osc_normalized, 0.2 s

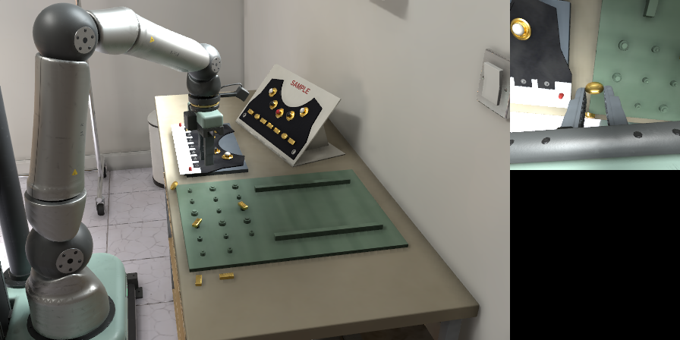R 343 272 74, 0 -1 -100, 21 -98 1, 23. Camera 213 -959 671, 17 87 -45, 98 -19 0

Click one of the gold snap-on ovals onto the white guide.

[-0.061, 0.316, -0.014, 0.003, -0.007, -0.154, 1.00]
